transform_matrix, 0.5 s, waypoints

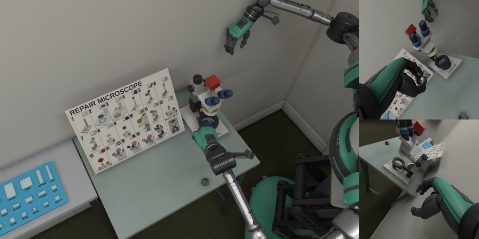R 502 -421 234, 0 1 -100, 64 77 0, 46, tips 15 16 125, 24 77 126, 6 77 125, -10 40 66, -21 39 59. L 529 47 209, 24 -23 -94, -41 86 -31, 26, tips 15 -26 125, 24 -67 125, 6 -66 126, -10 -41 60, -21 -40 54. Base. Camera 479 617 1229, 13 -52 -84, -96 -27 2
right matrix: -0.767 0.641 -0.002 0.502 0.641 0.767 0.005 -0.421 0.005 0.003 -1.000 0.234; gripper: 0.046; thumb: 0.015 0.016 0.125; index: 0.024 0.077 0.126; middle: 0.006 0.077 0.125; ring: -0.010 0.040 0.066; little: -0.021 0.039 0.059
left matrix: -0.881 -0.408 0.238 0.529 -0.459 0.859 -0.228 0.047 -0.111 -0.310 -0.944 0.209; gripper: 0.026; thumb: 0.015 -0.026 0.125; index: 0.024 -0.067 0.125; middle: 0.006 -0.066 0.126; ring: -0.010 -0.041 0.060; little: -0.021 -0.040 0.054
base: 0.000 0.000 0.000

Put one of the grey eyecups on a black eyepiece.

right matrix: -0.767 0.642 0.000 0.502 0.642 0.767 0.004 -0.421 0.003 0.003 -1.000 0.235; thumb: 0.015 0.016 0.124; little: -0.021 0.039 0.060
left matrix: -0.815 -0.433 0.384 0.507 -0.562 0.753 -0.344 -0.030 -0.140 -0.496 -0.857 0.304; gripper: 0.011; thumb: 0.016 -0.031 0.124; index: 0.024 -0.065 0.125; middle: 0.007 -0.063 0.125; ring: -0.010 -0.041 0.061; little: -0.021 -0.040 0.055
